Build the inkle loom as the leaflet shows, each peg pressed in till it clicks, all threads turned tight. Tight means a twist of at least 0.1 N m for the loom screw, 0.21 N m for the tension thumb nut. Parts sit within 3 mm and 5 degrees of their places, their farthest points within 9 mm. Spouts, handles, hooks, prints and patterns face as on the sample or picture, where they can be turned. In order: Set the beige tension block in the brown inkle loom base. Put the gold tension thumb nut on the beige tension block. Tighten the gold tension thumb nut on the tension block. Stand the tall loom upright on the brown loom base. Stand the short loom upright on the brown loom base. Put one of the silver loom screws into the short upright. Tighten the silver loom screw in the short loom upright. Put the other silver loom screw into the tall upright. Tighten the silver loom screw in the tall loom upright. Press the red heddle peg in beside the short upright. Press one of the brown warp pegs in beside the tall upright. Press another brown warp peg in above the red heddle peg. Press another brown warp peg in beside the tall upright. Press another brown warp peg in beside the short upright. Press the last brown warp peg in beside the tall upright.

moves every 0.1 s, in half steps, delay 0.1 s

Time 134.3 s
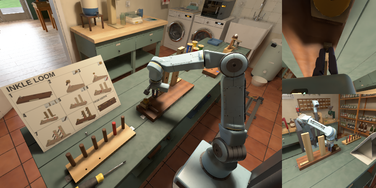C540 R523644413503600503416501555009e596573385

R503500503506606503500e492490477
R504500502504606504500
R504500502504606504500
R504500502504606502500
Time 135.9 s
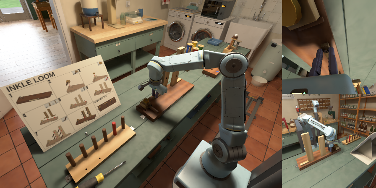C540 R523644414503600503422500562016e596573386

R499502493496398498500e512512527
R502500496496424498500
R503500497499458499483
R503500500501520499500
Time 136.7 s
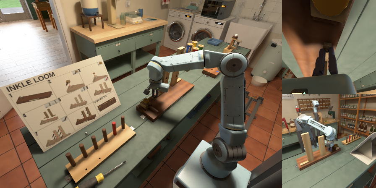C540 R523644413503600502416501554010e596572385

R503500503504606502500
R504500502504608504500
R504500502506608503500
R503500500506606503500e494494481
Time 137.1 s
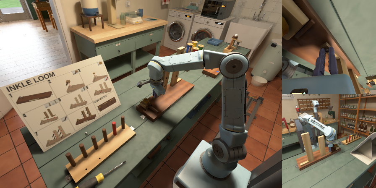C540 R524644414503600503481498598009e594570380

R504500499506602503500
R501500499504580502500
R501500499503542500510
R499502501500480500507
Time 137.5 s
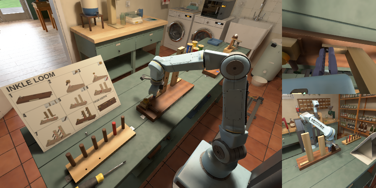C540 R525644414503600502544497590009e593569377

R497500503499424499500e506506519
R494502503497396497500
R494502503497392497500
R494502500496392496500e506510527
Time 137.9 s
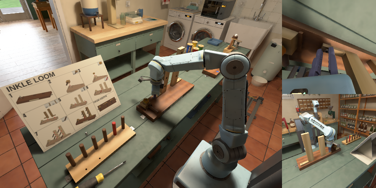C540 R524643414502600503491497600016e594571380

R496502498496392496500
R496502498496392496500
R496500496497392497500e509512524
R496500493496390498500
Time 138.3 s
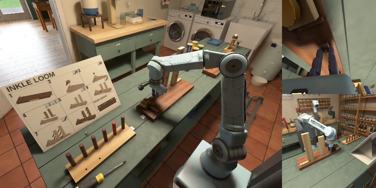C540 R523644414503600503422500562017e596573386

R500500494494398497500
R500500494497422497500e508508520
R501500499499458499483
R503500500500520500500
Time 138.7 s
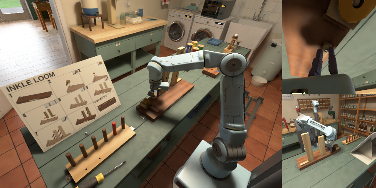C540 R522643413502600503400502502016e598575390

R501502501504578502500
R500500503504604502500e490488474
R501500504503608503500
R503500503504608504500
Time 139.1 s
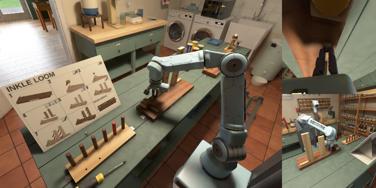C540 R523644413503600502416501553009e596572385

R503500503506610503500e492492477
R501500501504606504500
R503500500504606504500
R503500500506606503500e494492479
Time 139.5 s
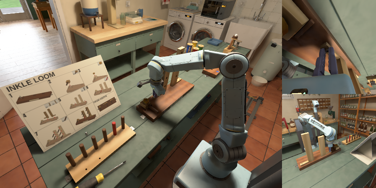C540 R524644414503600502481498598009e594571380

R503500500506602503500
R501502499504576502500
R500502500504550502500
R500502500503526500500
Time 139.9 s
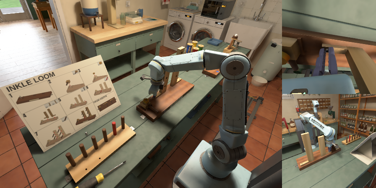C540 R525644414503600502544497590009e593569377

hold
hold
R497502503499454499510
R494502503497410497508e508506523
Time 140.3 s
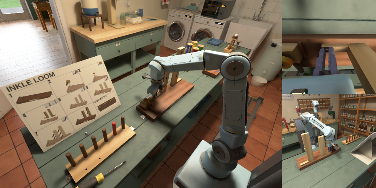C540 R525643414503600502547497588009e593570377

R494502503497392497500
R496502501497392497500
R494502500496392496500e508510526
R494502500496392496500
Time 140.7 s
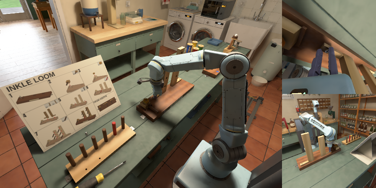C540 R523643414502600503471498596017e594571382

R496500498494394497500
R496500496497394497500e510512526
R497500494497392497500
R500500494496400496500
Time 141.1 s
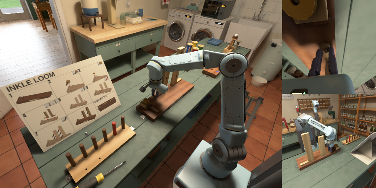C540 R522644413502600503410501545017e597574387

R500500494497424497500
R501502499499458499483e507506513
R503500500500520500500
R503500503503578503500
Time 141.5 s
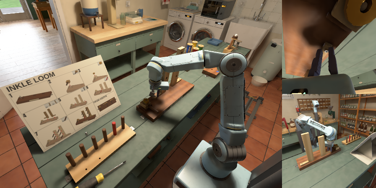C540 R523643413503600503400503502011e597574389

R501500504506604503500e491488476
R501500504503608503500
R503500503503608503500
R503500503506608503500e492490477
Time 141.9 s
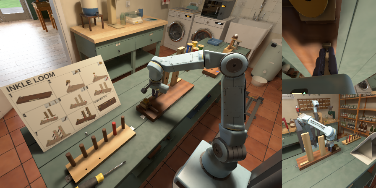C540 R523644413503600502429500570009e595572383

R504500502506606503500
R504500502504606504500
R506500500506608503500
R504500499506604503500e495494480
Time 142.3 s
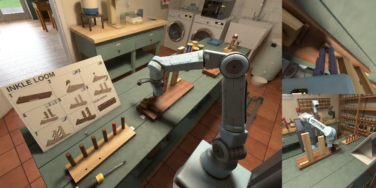C540 R524644414503600502500498600009e593570379

R504502499504580502500
R501502499503542500510
R500502500500478500507
R497502503499424499500
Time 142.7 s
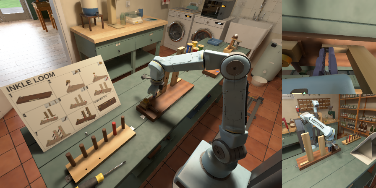C540 R524643414502600502543497590012e593570377

R496502501497398497500e505508523
R496502501496392496500
R494502500496392496500
R493502498497392497500e506512527
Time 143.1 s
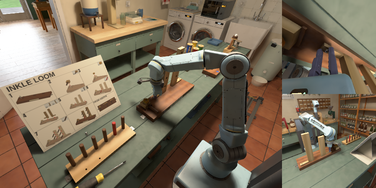C540 R523644414502600502471498596016e594571382

R496500498497392497500
R497500497496394496500
R497500494496394496500e509510527
R499502496497400497500
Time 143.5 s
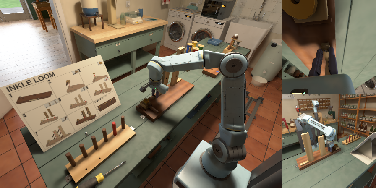C540 R522643413503600503411501545017e596573387

R500500497499422499500
R502500496499456499483
R503500500500520500500e501500499
R503500503501578501500
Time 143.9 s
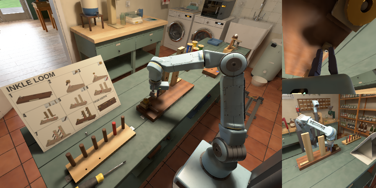C540 R523643413502600503400502502011e598574389

R501500504503604503500
R501500504506608503500e491490476
R503500503506608503500
R503500503503606503500
